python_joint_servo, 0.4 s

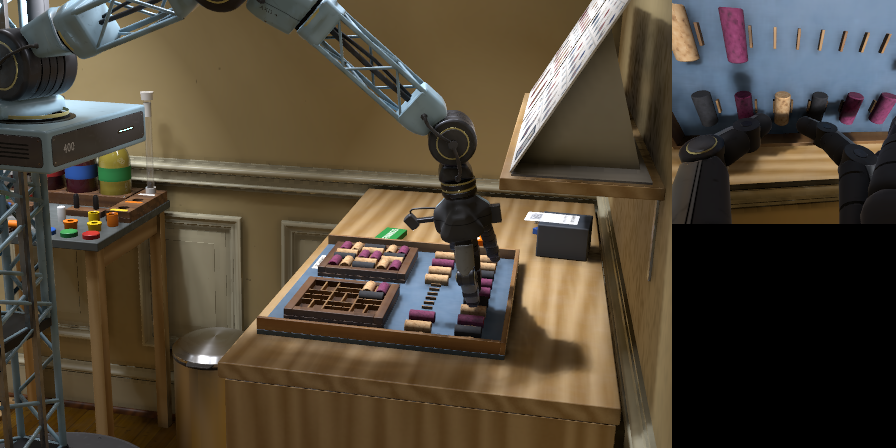R joints 13 64 23 72 -23 39 -81, 931 31 64, 17 10 -98, -9 99 9, 28, tips 0 -27 176, 30 123 159, 0 25 178, -30 121 161. Torso joints 602. Camera 1169 -1505 616, -30 92 -27, 95 31 1
arm.servo_j([0.222, 1.118, 0.403, 1.252, -0.398, 0.676, -1.419])
arm.gripper.move(0.028)
arm.move_thumb(0.000, -0.027, 0.176)
arm.move_index(0.030, 0.123, 0.159)
arm.move_middle(0.000, 0.025, 0.178)
arm.move_ring(-0.030, 0.121, 0.161)
torso.move(0.602)

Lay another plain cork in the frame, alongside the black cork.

arm.servo_j([0.216, 1.146, 0.395, 1.244, -0.403, 0.655, -1.417])
arm.move_index(0.030, 0.125, 0.157)
arm.move_ring(-0.030, 0.123, 0.158)
